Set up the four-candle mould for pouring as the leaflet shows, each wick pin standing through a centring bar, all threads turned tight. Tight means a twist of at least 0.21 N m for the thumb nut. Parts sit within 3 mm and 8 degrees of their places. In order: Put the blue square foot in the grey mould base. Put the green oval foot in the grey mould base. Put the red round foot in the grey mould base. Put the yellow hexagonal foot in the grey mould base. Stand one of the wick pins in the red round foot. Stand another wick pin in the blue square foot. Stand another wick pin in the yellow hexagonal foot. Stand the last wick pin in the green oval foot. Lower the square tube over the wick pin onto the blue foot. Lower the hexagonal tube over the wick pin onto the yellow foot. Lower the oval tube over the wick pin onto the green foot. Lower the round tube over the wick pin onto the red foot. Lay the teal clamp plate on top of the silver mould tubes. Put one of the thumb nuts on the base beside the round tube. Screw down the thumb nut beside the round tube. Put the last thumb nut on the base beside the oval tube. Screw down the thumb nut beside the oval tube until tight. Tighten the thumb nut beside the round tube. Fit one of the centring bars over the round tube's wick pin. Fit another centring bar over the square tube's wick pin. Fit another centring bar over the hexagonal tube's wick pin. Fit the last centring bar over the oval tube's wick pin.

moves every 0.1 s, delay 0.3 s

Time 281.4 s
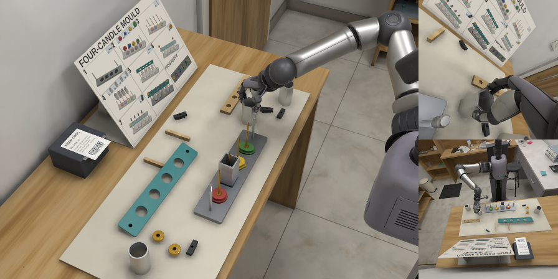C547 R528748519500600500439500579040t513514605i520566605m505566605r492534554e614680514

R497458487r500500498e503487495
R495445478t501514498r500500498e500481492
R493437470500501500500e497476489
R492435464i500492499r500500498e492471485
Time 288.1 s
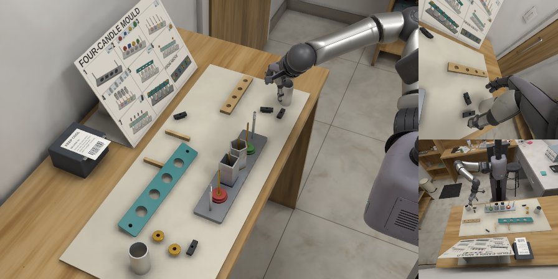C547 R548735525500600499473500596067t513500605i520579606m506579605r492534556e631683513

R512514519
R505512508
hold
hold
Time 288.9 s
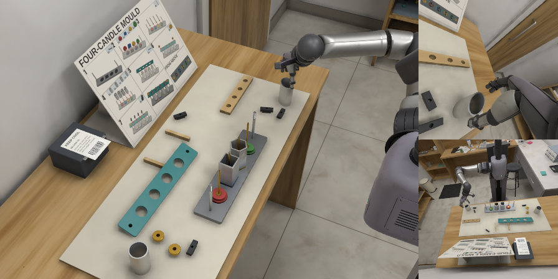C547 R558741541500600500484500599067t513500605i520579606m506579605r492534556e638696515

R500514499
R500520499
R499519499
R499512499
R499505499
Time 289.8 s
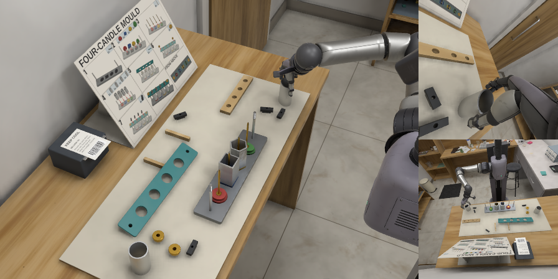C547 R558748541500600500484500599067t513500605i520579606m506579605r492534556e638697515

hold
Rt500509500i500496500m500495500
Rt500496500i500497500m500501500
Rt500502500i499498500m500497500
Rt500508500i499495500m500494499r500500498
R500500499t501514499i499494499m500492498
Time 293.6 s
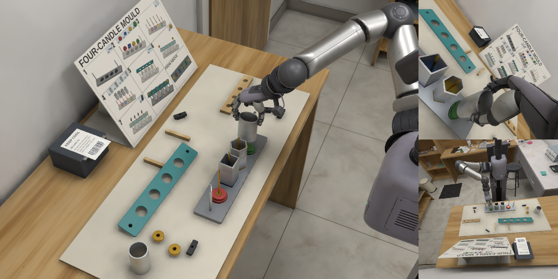C547 R524734487500600500409500541048t513507605i520567605m506568605r492536546e612672510

R500501499
hold
hold
hold
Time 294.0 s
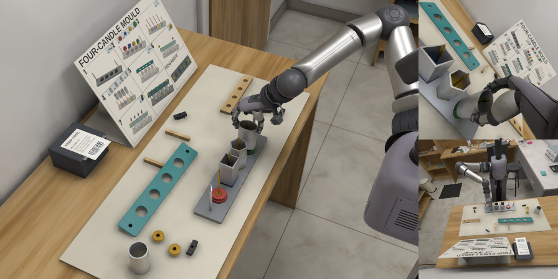C547 R524740486500600500409500541048t513507605i520567605m506568605r492536546e610674510

R500503499
R500507499
R500511499
R500511499
R500507499
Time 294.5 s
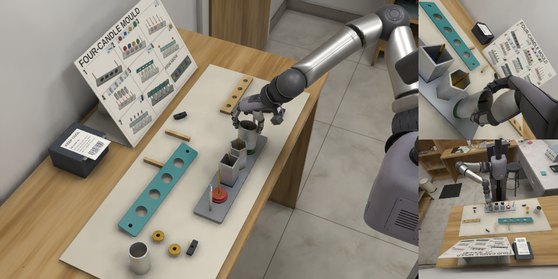C547 R524741486500600500409500541048t513507605i520567605m506568605r492536546e610674511

hold
Rt499513499r500501500
hold
hold
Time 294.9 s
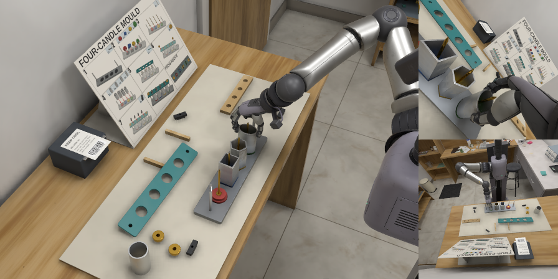C547 R524744486500600500409500541048t513507605i520567605m506568605r492536546e609675511

Rt500507500i499497500m500496500
Rt501500500i500501500m500499500r500499500
Rt501498500i500502500m500501500
Rt500497500i500503500m500503500
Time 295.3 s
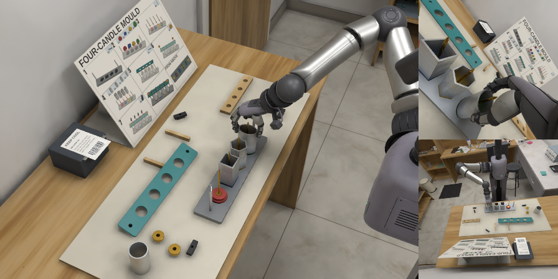C547 R524744486500600500409500541048t512507605i520567605m506568605r492537546e609675511

Rt500497500i500504500m500504500
Rt500496500i500507500m500507500r500499502
Rt500498500r500499504
Rr500500506
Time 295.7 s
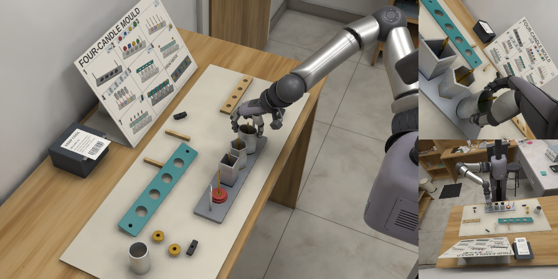C547 R524744486500600500409500541053t513505605i520570605m506570605r492536546e609675511

Rr500500505
R500499499r500499504
R500495499r500499503
R500489499
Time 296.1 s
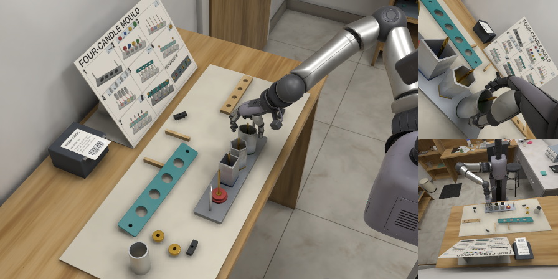C547 R524744486500600500409500541062t513502605i520576605m506576605r492535551e609675511

R500480499
R500473499
R500471499e508494498
R500474499e508495499
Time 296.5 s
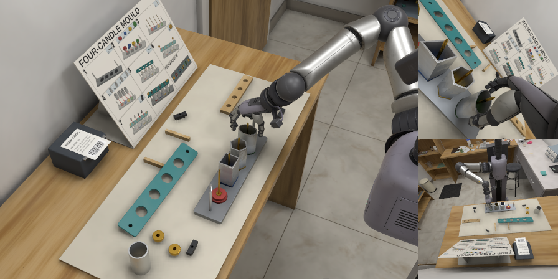C547 R524742486500600500409500541062t513502605i520577605m506576605r492534555e609675511

R500482499e504497499
R500490499e502498499
hold
hold
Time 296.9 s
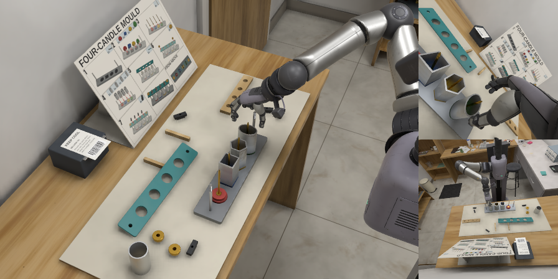C547 R524733487500600500409500541062t513502605i520577605m506576605r492534555e612672510

R500499498
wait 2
B501501500
B507507500
B517516500
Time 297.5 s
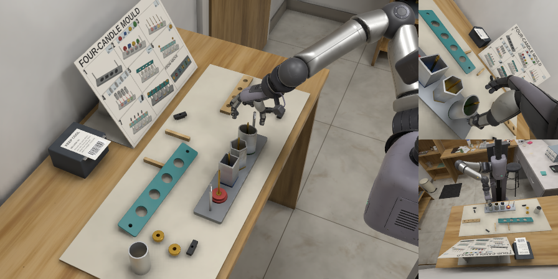C547 R524732486500600500409500541062t513502605i520577605m506576605r492534555e612672510

B524524500
B524524500
B516516500
hold
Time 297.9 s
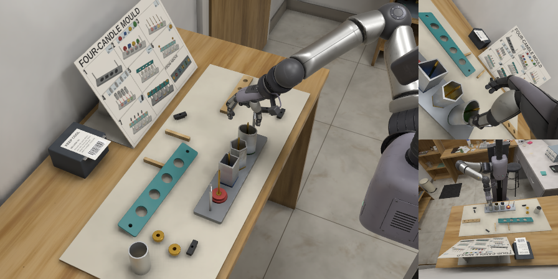C547 R519731485499600500409499541062t513502605i520577605m506576605r492534555e608672508

hold
hold
hold
hold
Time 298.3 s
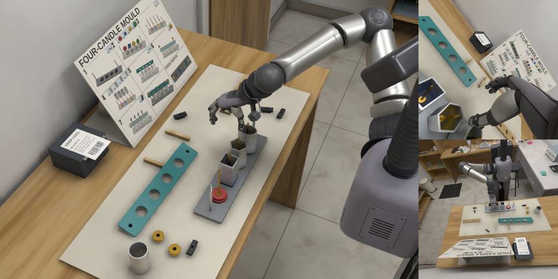C547 R510732482500600500409500541062t513502605i520577605m506576605r492534555e599672505

hold
hold
R500498498t500498500i500499500m500499500
R497491495500499500500t500501500i499499500
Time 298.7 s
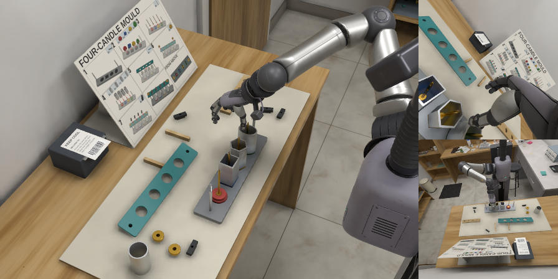C547 R511732482500600500409500541062t513502605i520577605m506576605r492534555e599672505

R494484489500498500500t500510500i499494500m500494499r500500499
R487485477500494500500t500503500i500499500m500499500r500500501
R479490464500491500500t500504500i500496500m500497500r500500501
R470496450500488500500t500497499i500502500m500502500
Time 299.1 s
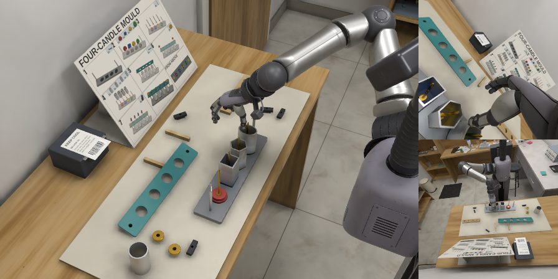C547 R511730481500600500409500541061t513502605i520576605m506576605r492534555e599671505

R464499441500486500500e450487476
R461500435500484500500i500502500e446491472
R460501432500483500500e446496469
R460503432500483500500e447499465
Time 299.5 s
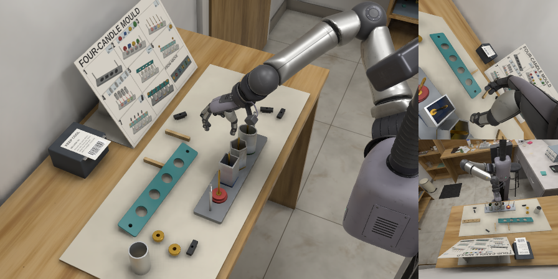C547 R502727466500600500404500529056t513505604i520574605m506574605r492534556e587665498

R459505431500483501500e448504462
R459508432500483501500e450509461
R460510432499483501500e452515459
R460512433499483501500e454520457
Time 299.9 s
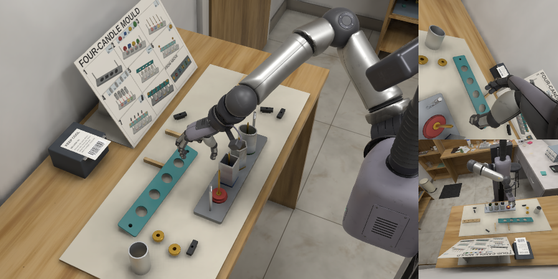C547 R489728446501600500401501511058t513504604i520574605m506575605r492534556e573664490

R460513434499484501500e457524454
R460513434500484501500e459530451
R461513435500484501500e463534448
R465512441500485501500e470535450
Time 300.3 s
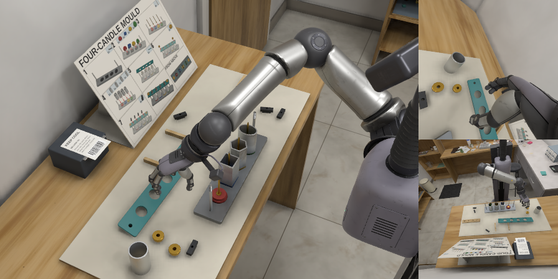C547 R475731423501600500400501491058t513504604i520574605m506575605r492534556e555668476

R470511450500487501500e477533453
R479513465500491501500e485528465
R487516480500495501500
R494513492
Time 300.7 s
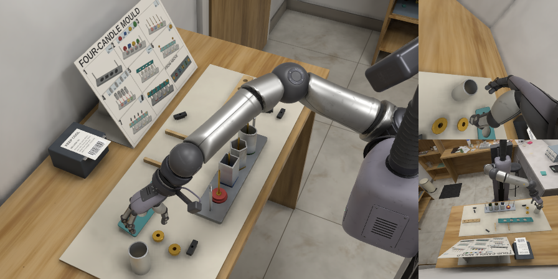C547 R462736402501600500404501473058t513504604i520574605m506575605r492534556e542679459

R498507498
hold
hold
hold
